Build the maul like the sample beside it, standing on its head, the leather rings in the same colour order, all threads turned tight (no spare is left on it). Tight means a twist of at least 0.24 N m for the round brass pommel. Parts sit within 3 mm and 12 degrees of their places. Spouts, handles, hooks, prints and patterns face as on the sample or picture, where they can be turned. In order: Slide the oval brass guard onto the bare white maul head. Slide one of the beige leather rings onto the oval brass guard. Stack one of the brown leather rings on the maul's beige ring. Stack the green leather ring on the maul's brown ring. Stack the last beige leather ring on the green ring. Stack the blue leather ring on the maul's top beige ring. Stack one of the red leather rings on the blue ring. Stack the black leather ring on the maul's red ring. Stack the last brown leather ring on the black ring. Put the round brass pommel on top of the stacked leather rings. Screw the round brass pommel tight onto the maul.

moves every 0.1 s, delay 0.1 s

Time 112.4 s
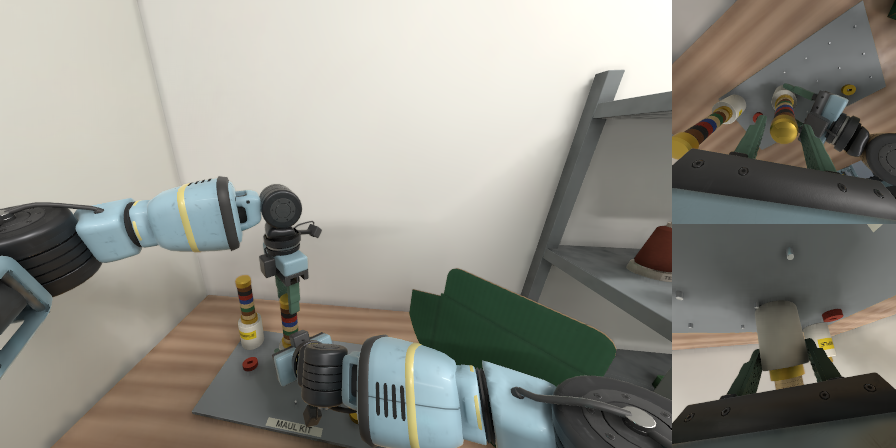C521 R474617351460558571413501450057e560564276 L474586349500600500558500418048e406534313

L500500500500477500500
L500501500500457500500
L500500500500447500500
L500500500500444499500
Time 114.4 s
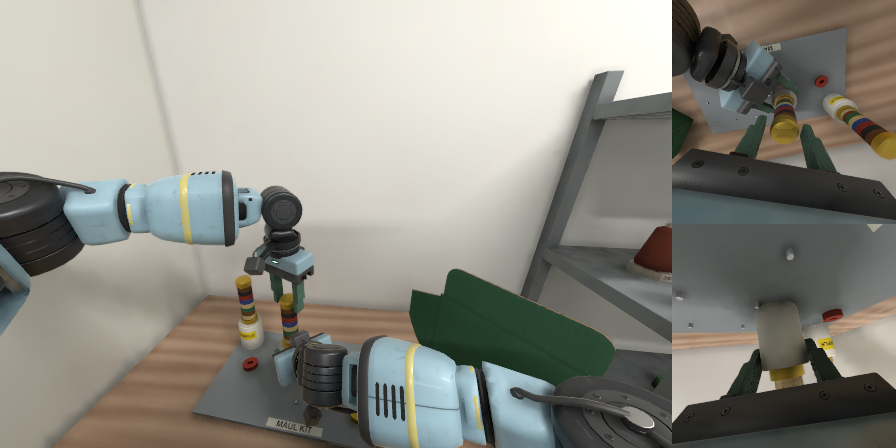C521 R474617351460558571413501450057e560564276 L474586349500600500411500546048e408524309

L500499500500444500500
L500500500500444500500
L500500500500444500500
L501500500500445499500e503493497
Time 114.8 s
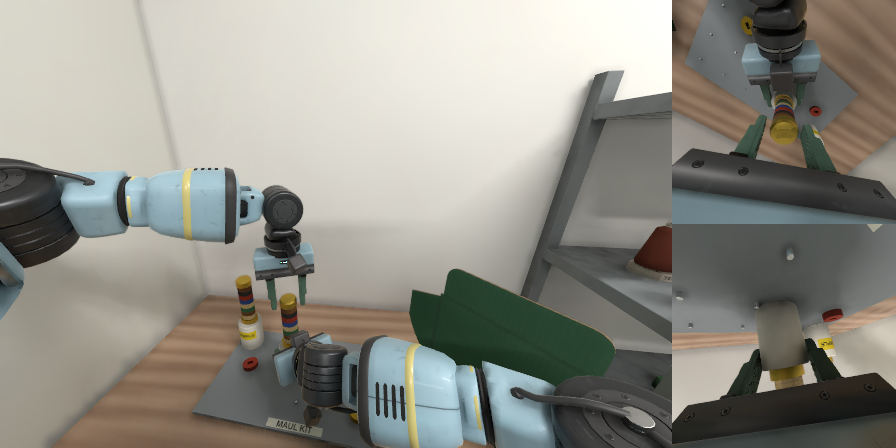C521 R474617351460558571413501450057e560564276 L474586349500600500403500476048e409520308

L500500500500444499500
L500500500500444500500
L500499500500444500500
L501500500500448500500
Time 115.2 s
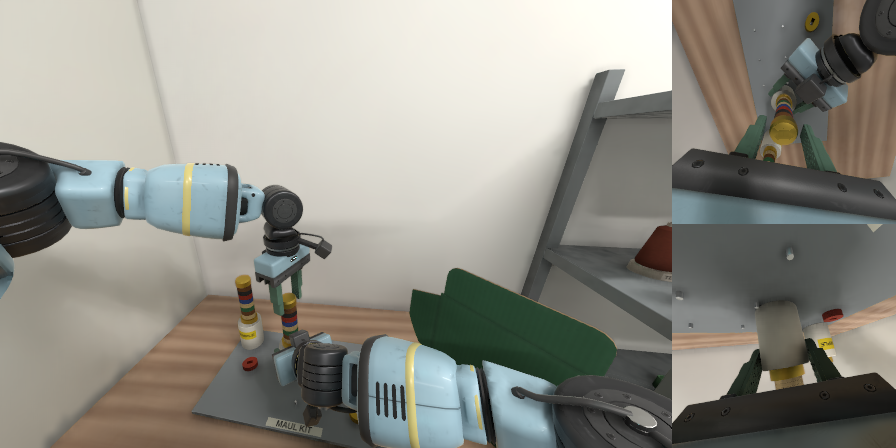C521 R474617351460558571413501450057e561564275 L474586349500600500461500408048e411515306

L500501500500467500500
L500500500500488500500
hold
L500500500500500500474
